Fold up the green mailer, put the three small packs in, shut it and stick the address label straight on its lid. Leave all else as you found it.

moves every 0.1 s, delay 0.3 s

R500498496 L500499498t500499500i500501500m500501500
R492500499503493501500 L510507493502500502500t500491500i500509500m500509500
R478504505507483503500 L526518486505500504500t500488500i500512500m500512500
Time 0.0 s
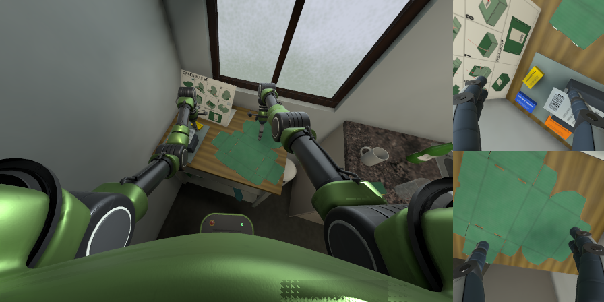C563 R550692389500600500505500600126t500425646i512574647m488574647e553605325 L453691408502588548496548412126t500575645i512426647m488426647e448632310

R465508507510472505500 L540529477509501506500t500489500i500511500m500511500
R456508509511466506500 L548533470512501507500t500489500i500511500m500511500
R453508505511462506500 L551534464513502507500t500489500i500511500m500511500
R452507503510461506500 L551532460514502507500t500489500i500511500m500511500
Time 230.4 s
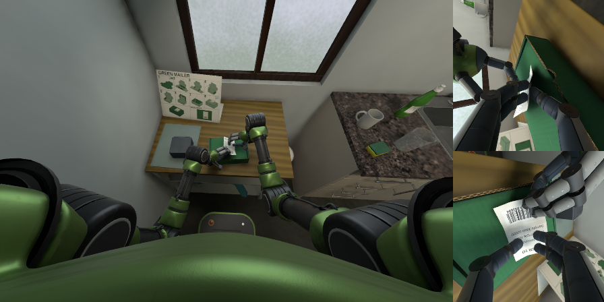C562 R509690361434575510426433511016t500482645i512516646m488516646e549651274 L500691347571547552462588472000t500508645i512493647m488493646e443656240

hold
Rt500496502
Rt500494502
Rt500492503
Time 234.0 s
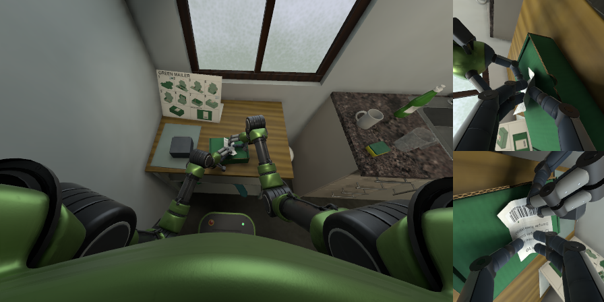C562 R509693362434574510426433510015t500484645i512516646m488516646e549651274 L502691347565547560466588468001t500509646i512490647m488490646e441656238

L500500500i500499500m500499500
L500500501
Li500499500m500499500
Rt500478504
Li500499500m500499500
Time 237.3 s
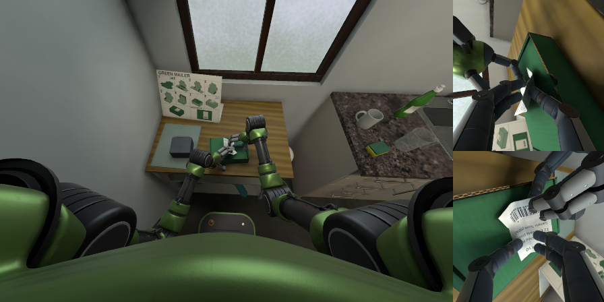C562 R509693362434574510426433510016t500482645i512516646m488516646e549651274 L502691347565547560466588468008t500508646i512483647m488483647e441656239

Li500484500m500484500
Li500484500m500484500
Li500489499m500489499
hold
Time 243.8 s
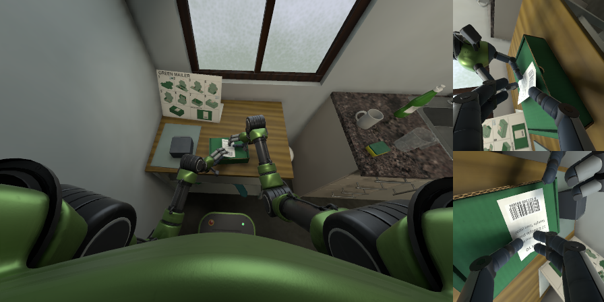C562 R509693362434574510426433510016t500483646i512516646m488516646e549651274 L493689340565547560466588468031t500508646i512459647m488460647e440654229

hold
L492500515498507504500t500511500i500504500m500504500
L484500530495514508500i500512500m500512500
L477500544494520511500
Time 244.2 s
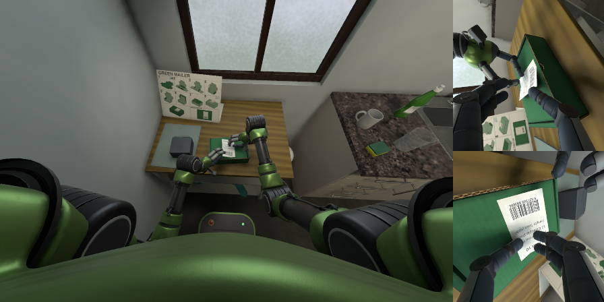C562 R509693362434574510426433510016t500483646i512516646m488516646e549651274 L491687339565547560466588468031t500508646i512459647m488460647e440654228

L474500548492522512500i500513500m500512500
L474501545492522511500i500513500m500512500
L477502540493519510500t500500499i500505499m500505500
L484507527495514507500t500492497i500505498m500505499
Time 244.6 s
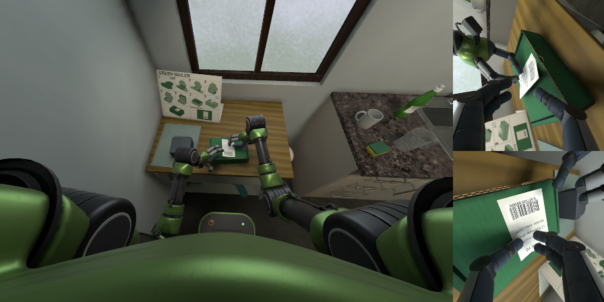C562 R509693362434574511426433510016t500483646i512516646m488516646e549651274 L487687345568553552457585469033t500518646i512467647m488468647e443656238

L491513515t500500499i500505500m500504500
L496517506t500497499i500504499m500504499
Rt500480503 L499517501t500492497i500509498m500509498
R498507498 L500513500t500485494i500513496m500513496
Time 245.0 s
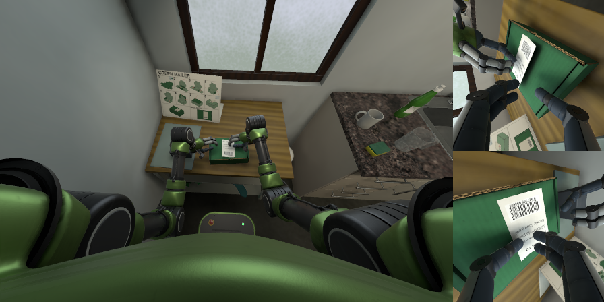C562 R509693362434574510426433510016t500483646i512516646m488516646e549651274 L480688357571563532443578474023t500518645i512477647m488477647e446656259

R497507497 Lt500504502i500500501m500501501
R496506497
R495505496t500481504
R495505496 Lt500509503i500497501
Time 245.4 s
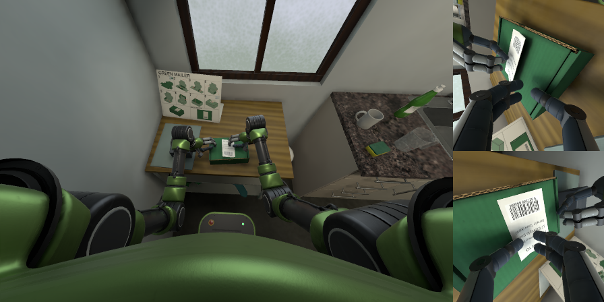C562 R509693362434574510426433510016t500483645i512516646m488516646e549651274 L479693359571564530441576475007t500509642i512486645m488485645e446655261

R493506495 Lt500510502m500499500
R488506494498500499500 Lt500511503
R482506493498500497500t500484504 Lt500512503
R478507493498500496500t500485504 Lt500512503
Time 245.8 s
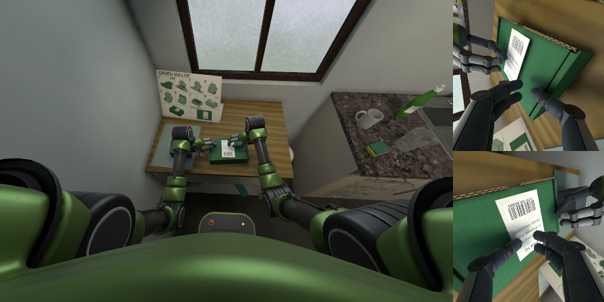C562 R508693362434574511426433510018t500481645i512516646m488516646e549651274 L479694359570565530440576475012t500512644i512482647m488482647e445655261

R476507493498500495500t500486503 Lt500513503
R475507493498500495500t500487503 Lt500513503
R475507493498500495500t500488503 Lt500514503
R474508493498499495500t500489503 Lt500513503
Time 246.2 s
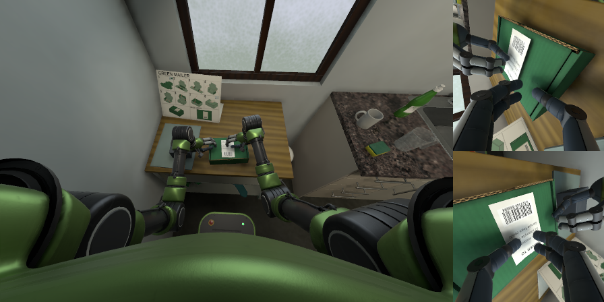C562 R505692361436576511425435511019t500479646i512516646m488516646e547651274 L479693359570565530440576475015t500514644i512482647m488482647e445655262

R475508494498499495500t500491503 Lt500513503
R480509495
Rt500492503 Lt500513504
R492507497t500492503
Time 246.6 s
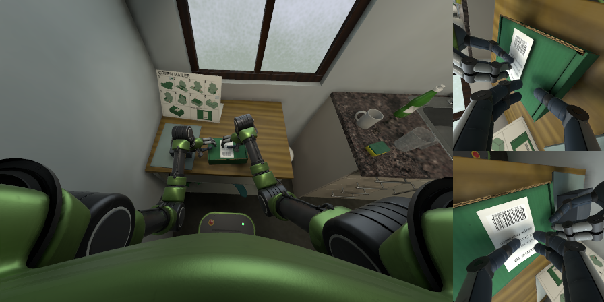C562 R499692360441580510421440511020t500479646i512516646m488516646e544650276 L479693359570565530440576475018t500517644i512482647m488482647e445655262

Rt500492503 Lt500514504
Rt500492503
Rt500493502 Lt500514503
hold
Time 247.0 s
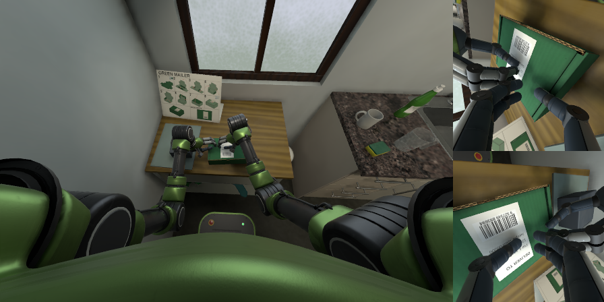C562 R495693359444582509418443511018t500481646i512516646m488516646e542649276 L479693359570565530440576475018t500518645i512482647m488482647e446655262

Rt500493502 L500508499t500514503
R497506499499500502500t500493502 L500510499
R497505499500500509500t500494502 L500511499t500515503
R497505500501501515500
R496505506502501516500
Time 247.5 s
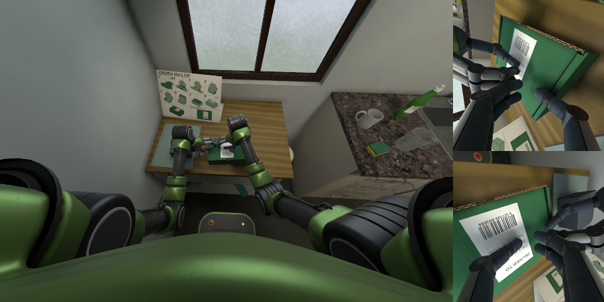C562 R495693359444582509419443511017t500481646i512516646m488516646e542649276 L479693359570565530440576475018t500518645i512482647m488482647e446655262

R496504513502501513500t500494502 Lt500518504
R495503521
R496503526500500504500 Lt500519504
R500502527500500501500 Lt500520504
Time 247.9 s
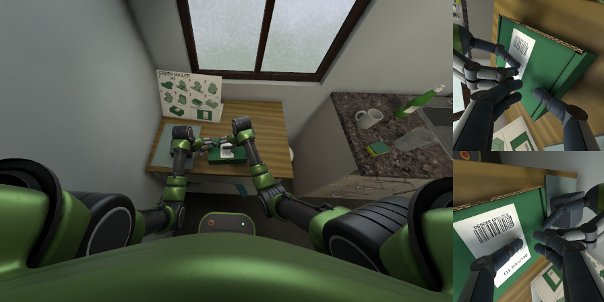C562 R494693359434574510426433511016t500483646i512516646m488516646e544650275 L479693360570565530440576475017t500516645i512482647m488482647e445655262

R505503524499500499500
R512503518499500496500t500492501 Lt500521504
R520503511499500494500
R525503506499500492500 Lt500522504
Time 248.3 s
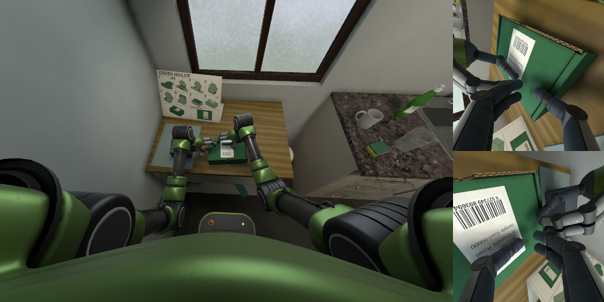C562 R493693366431571511430430511015t500484646i512516646m488516646e544649280 L479693359570565530440576475017t500516645i512482647m488482647e446655262

R528502502499500492500 Lt500523504
R524502496499500493500
R518503489499500495500 Lt500524504
R511503481
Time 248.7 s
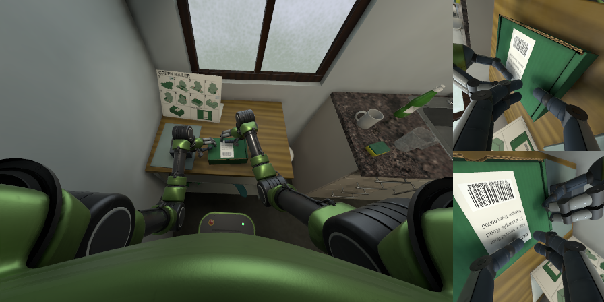C562 R499693369435575510426434511015t500484645i512516646m488516646e544647283 L479693359570565530440576475017t500516645i512482647m488482647e446655262

R507503475t500492502 Lt500525504
R504503472 Lt500525504
R502503470
R501503470500500499500 Lt500526504
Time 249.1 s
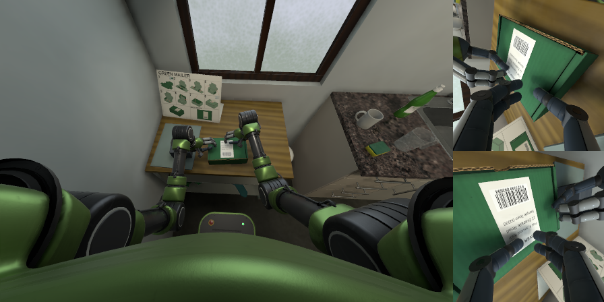C562 R504693366438578509423438511016t500483645i512516646m488516646e546648281 L479693359570565530440576475017t500517645i512482647m488482647e446655262

R501504470
R501504469 Lt500526504
R500504470499500500500t500493502 Lt500527504
R497503473
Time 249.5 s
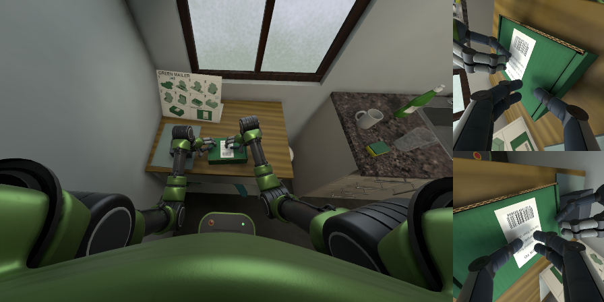C562 R505693358439579510422438511017t500482645i512516646m488516646e547651273 L479693359570565530440576475018t500517645i512482647m488482647e446655262

R492503478499500501500t500494503 Lt500527504
R484503485499500502500
R477503491499500504500 Lt500528504
R473504495500500505500
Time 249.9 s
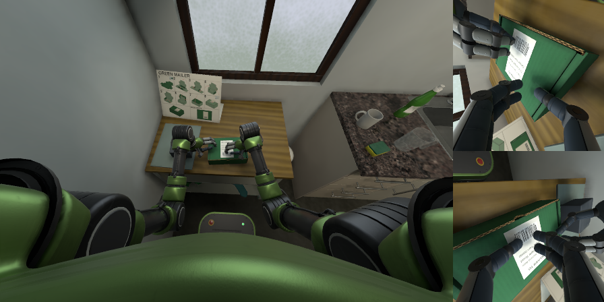C562 R505693349439579510422438511017t500482645i512516646m488516646e549654265 L479693359570565530440576475018t500518645i512482647m488482647e446655262

R472504498500500505500
R476504502500500505500t500495501
R481504507500500505500
R489503513500500506500 Lt500528503
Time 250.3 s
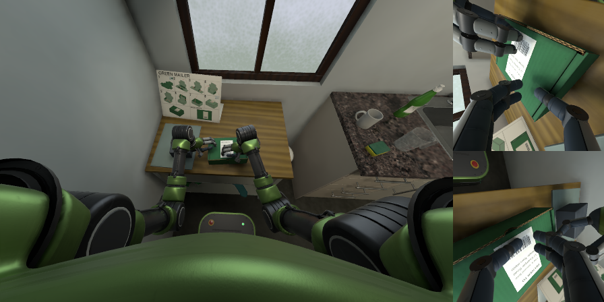C562 R498693346436577510424436511017t500482646i512516646m488516646e548654263 L479693360570565530440576476019t500518645i512482647m488482647e445655262

R495503518500500506500
R499502516
Lt500529503
hold
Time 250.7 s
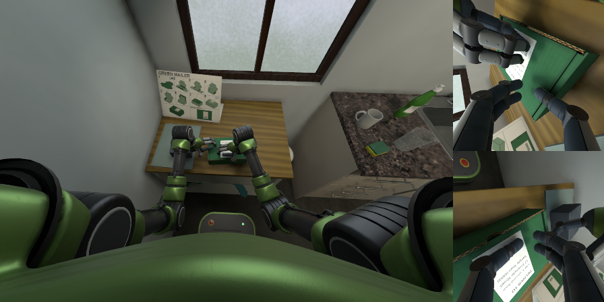C562 R493693348432573510428432511016t500483646i512516646m488516646e547654264 L479693360570565530440576476019t500518645i512482647m488482647e446655262

hold
hold
R501504497
R502505492500500499500
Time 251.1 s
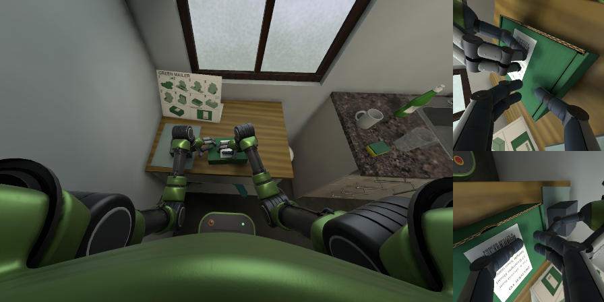C562 R493693351430571510430430511016t500483646i512516646m488516646e547653267 L479693360570565530440576476019t500519645i512482647m488482647e446655262

R505505489500500498500
R508506488500500497500
R513505492499500496500
R517505495499500495500
R520504498498500494500 Lt500529503
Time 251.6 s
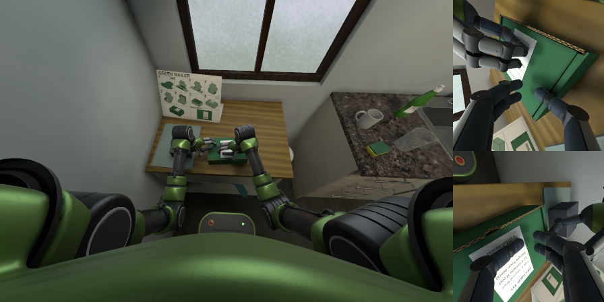C562 R494693349431571511429430511014t500484645i512516646m488516646e548654265 L479693359570565530440576476019t500519645i512482647m488482647e446655262

R522504499498500494500t500491502
R522504500498500494500t500490502
R522504500499500494500
R516503500499500495500t500489503 Lt500530503
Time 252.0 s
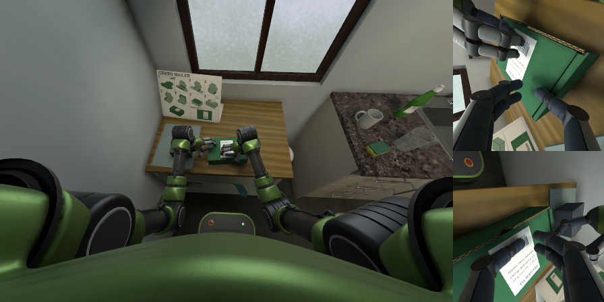C562 R499694348434575510426434511013t500486645i512516646m488516646e549654263 L479693360570565530440576476019t500519645i512482647m488482647e446655262

Rt500488503
R503502501
R498500501t500487503
R495499502t500487504
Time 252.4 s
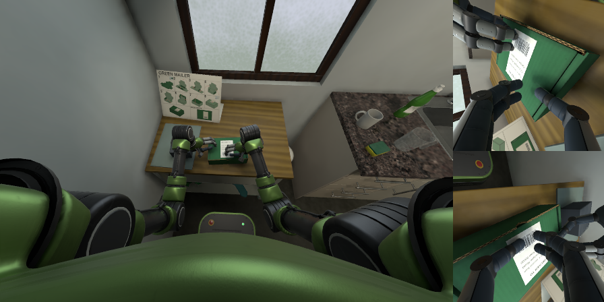C562 R505694347438578509423438511013t500486644i512516646m488516646e549654263 L479693360570565530440576476019t500519645i512482647m488482647e446655262

R493497502t500487504 L500511499
R490492502 L503508501
R489488503 L506505502
R496486505500500499500t500494501 L509501503
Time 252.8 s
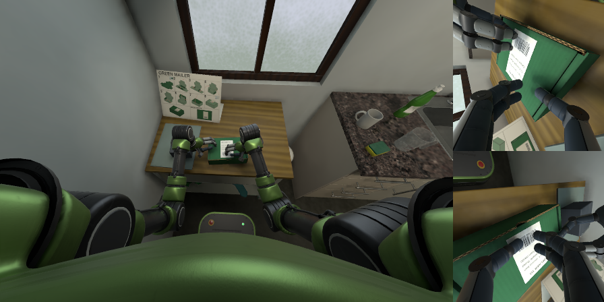C562 R504693347439579509422438511017t500482645i512516646m488516646e549654263 L479693360570565530440576476019t500519645i512482647m488482647e446655262

R507485506t500497501 L512497504t500527503
R517485507500500498500t500508498 L515491505
R522486507t500510497 L517486506t500520503
R523486506499500498500 L513487503t500515502
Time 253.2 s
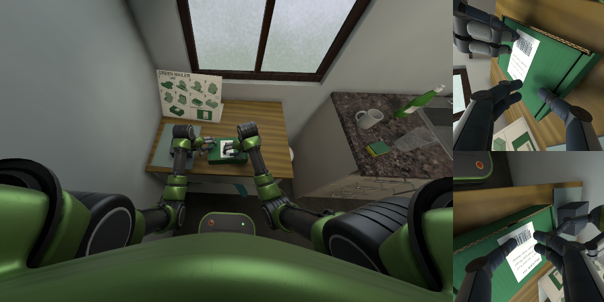C562 R503690348440579509422439512026t500473648i512516646m488516646e549654265 L480691360570565530440576475025t500525646i512482647m488482647e446655263

R522487505 Lt500507501
R516490503 Lt500499500
R509493501500500499500t500501500 L502498499t500492500
R504497500 L501499499t500483498
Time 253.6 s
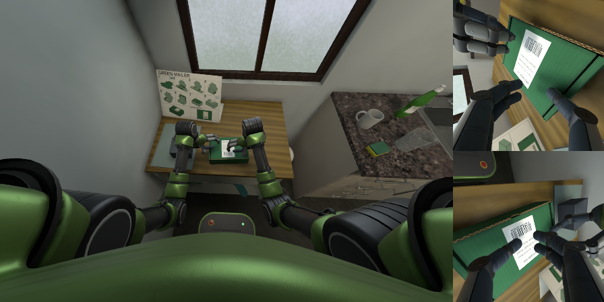C563 R509685349441580509421440512017t500481646i512516646m488516646e549653266 L484687361570565530440576475041t500541649i512482647m488482647e447655264

Lt500482497
Lt500485497
hold
R502499500501500501500t500495500i500505500m500505500 L498499499501500499500t500501499i500495500m500495500
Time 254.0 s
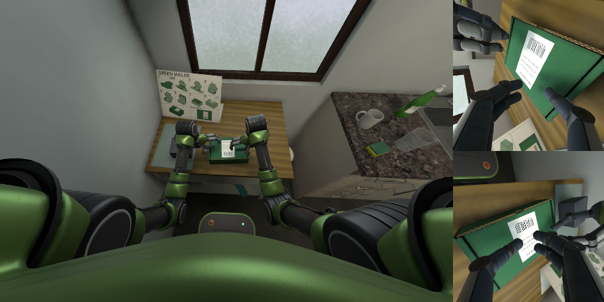C563 R512683350442581509420441512016t500483645i512516646m488516646e549653267 L485687361570565530440576475031t500531649i512482647m488482647e447655264

R513496502501500506500t500487500i500513500m500513500 L488493495503500493500t500511499i500487500m500487500
R525493505502500511500t500479500i500521500m500521500 L476486490506500486500t500520499i500479500m500479500
R535490507502500516500t500474500i500526500m500526500 L467481486509500480500t500525500i500474500m500474500
R540488509503500518500t500479500i500522500m500522500 L462478484510500477500t500519500
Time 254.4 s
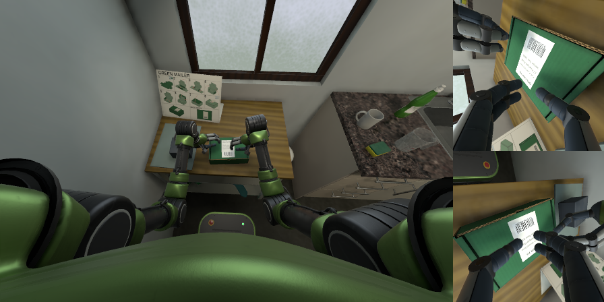C563 R512683350442581509420441512020t500481645i512518646m488518646e549653267 L485687361571564530441577475024t500522646i512480647m488480647e447655264

R542488510503500519500i500514500 L461478484511500476500
R542488510503500519500 L462478486510500477500
R542488510503500519500 L472484490508500483500
R540489509503500518500
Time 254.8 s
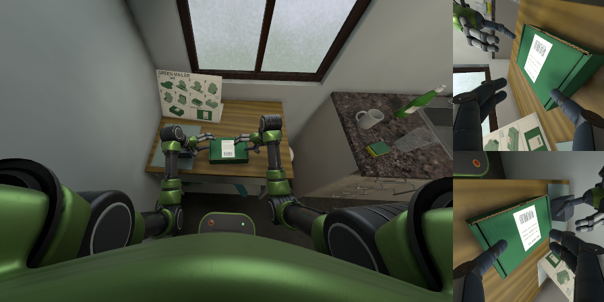C562 R522680353429570510431429511072t500454646i512544647m488544647e553653266 L475681357582546534458589482073t500546646i512455647m488455647e444656258

R530491507503500514500
L498498498
R508497501
hold
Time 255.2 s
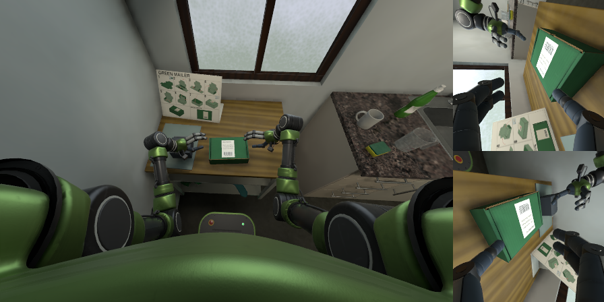C563 R534676356417554512446416508079t500451646i512547647m488547647e559653268 L467676355588528537474596489078t500548646i512453647m488453647e444656253

hold
hold
R500500499
hold
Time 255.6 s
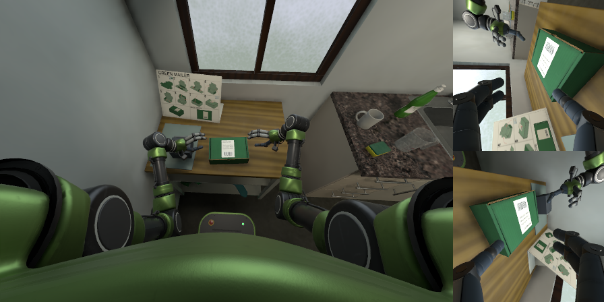C563 R537675357414550513451413507079t500451646i512547647m488547647e560652268 L466675354589528537474596490078t500548646i512453647m488453647e444656253

hold
hold
hold
hold
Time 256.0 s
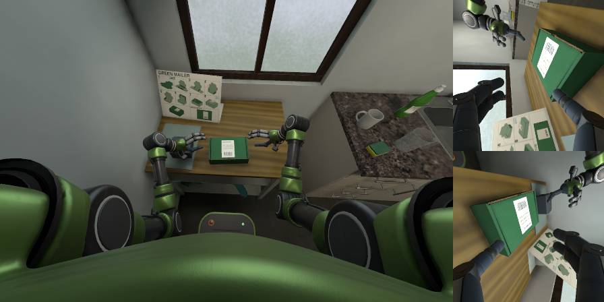C563 R537675357414550513451413507079t500451646i512547647m488547647e560652268 L467675354589528537474596490078t500548646i512453647m488453647e444656253

hold
hold
hold
hold
